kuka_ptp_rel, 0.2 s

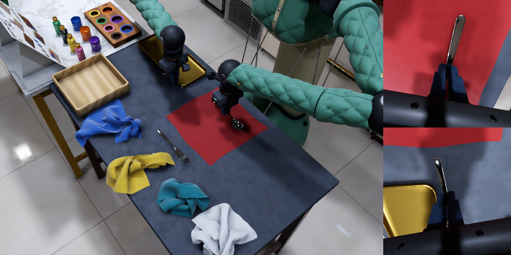R joints 75 28 -83 113 -103 95 -22, 646 33 78, 0 0 -100, 96 28 0, 5. L joints 100 59 -118 134 79 -72 -14, 543 247 39, 0 0 -100, -100 -3 0, 7. Torso joints 627. Base. Camera 1094 902 1104, -30 -50 -81, -86 52 0

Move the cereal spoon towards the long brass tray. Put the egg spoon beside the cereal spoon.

R: PTP_REL {A1 -0.58, A2 0.13, A3 0.21, A4 1.29, A5 -0.37, A6 0.39, A7 6.53}
R: GRIP(0.0)
L: PTP_REL {A1 -0.83, A2 -0.55, A3 -0.13, A4 -0.22, A5 -0.83, A6 0.42, A7 0.58}
L: GRIP(0.0)
